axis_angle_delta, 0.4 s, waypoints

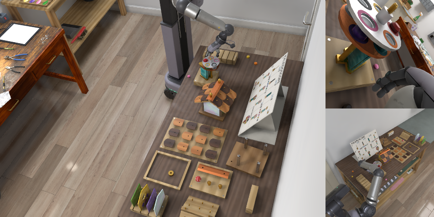R 446 -395 97, -1 0 -100, -65 -76 0, 28, tips 13 19 104, 20 59 105, 5 60 106, -9 34 55. Base. Camera 1224 -1727 1527, -45 46 -77, 81 57 -13

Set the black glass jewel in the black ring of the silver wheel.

position: -0.2 0.1 -8.5; rotation: 0.03 -0.06 -1.00 6.9; gripper: 2.8; thumb: 0.0 0.0 0.0; index: 0.0 0.0 0.0; middle: 0.0 0.0 0.0; ring: 0.0 0.0 0.0
base: 0.0 0.0 0.0
